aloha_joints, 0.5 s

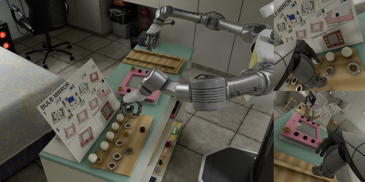R joints 61 58 -40 84 110 -71 -43, 715 -246 948, 5 17 -98, 25 95 18, 36, tips 14 25 134, 26 77 135, 7 77 135, -11 43 72. L joints 96 84 -113 127 49 -61 103, 615 367 914, -1 0 -100, -91 -41 1, 29, tips 14 -20 134, 17 -81 135, 7 -47 80, -11 -44 71. Torso joints 630. Base. Camera 243 1255 1740, 29 -76 -59, -93 -36 -1
[1.680, 1.459, -1.972, 2.211, 0.847, -1.069, 1.800, 0.28, 0.014, -0.020, 0.134, 0.017, -0.081, 0.135, 0.007, -0.047, 0.080, -0.011, -0.044, 0.071, 1.069, 1.006, -0.701, 1.466, 1.915, -1.233, -0.753, 0.35, 0.014, 0.025, 0.134, 0.026, 0.077, 0.135, 0.007, 0.077, 0.135, -0.011, 0.043, 0.072, 0.630, 0.000, 0.000, 0.000]

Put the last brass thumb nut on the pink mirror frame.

[1.596, 1.464, -1.999, 2.120, 0.811, -1.110, 1.962, 0.28, 0.014, -0.020, 0.134, 0.017, -0.081, 0.135, 0.007, -0.047, 0.080, -0.011, -0.044, 0.071, 1.070, 1.007, -0.701, 1.466, 1.916, -1.234, -0.752, 0.35, 0.014, 0.025, 0.134, 0.026, 0.077, 0.135, 0.007, 0.077, 0.136, -0.010, 0.043, 0.072, 0.628, 0.000, 0.000, 0.000]
